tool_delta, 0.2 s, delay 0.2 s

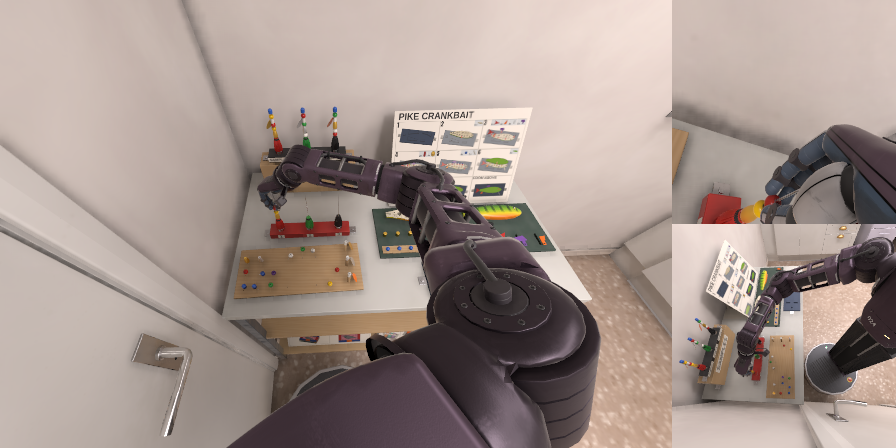R -172 534 449, 0 100 0, -90 0 44, 6, tips 13 29 105, 20 48 106, 6 48 106, -8 34 52, -18 33 47. Base. Head -34 54. Camera 669, 0 81 59, 100 0 0

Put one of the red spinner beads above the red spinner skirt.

R500500502500500500494t500504499i500498500m500497499r500500500l500500501 B500500500
